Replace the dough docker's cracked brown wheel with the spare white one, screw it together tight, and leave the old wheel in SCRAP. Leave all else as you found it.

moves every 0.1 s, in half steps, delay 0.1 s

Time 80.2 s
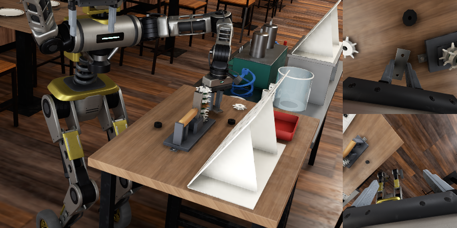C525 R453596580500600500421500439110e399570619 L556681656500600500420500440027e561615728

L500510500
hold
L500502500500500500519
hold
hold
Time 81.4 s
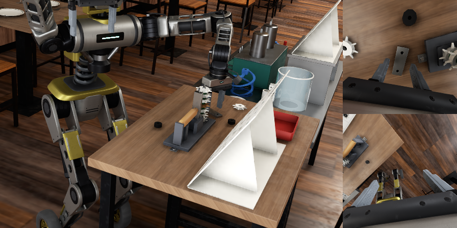C525 R453596580500600500421500439110e399570619 L556678657500600500419500441066e561614728

L501392498500526500500
L498390495500528500500
L489392480500530500500e483454478
L479400463502532501500
L468418441502532501500
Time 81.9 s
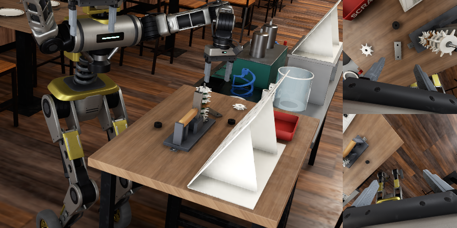C525 R453596580500600500421500439110e399570619 L555648653500600499406500465072e558604727

L459438422500530500500
L454458413501528498500
L454476418500526500500
L466506440500524500500
L482530464498520499500
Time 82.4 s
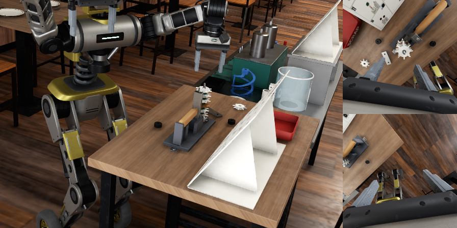C525 R453596580500600500421500439110e399570619 L543636633499600500400499492072e549597705

L494528484498512499500
L498512495
L500504500500502500500
hold
hold
